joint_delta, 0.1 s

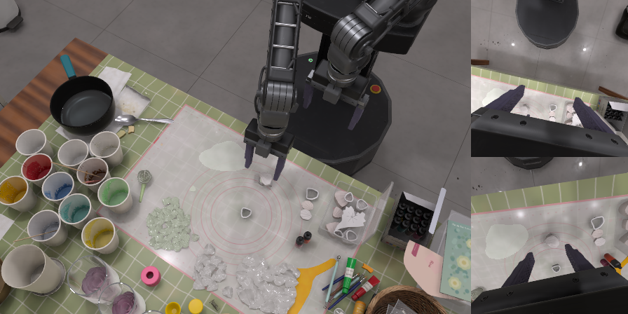R joints -31 70 -18 54 -7 54 22, 672 50 78, 21 2 -98, -9 100 0, 70. L joints -13 25 0 98 -22 64 24, 513 141 205, 0 0 -100, 0 100 0, 110. Torso joints 530. Camera 1122 267 1100, -38 -26 -89, -52 85 -2

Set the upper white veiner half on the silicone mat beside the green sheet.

R501510500493500499502489
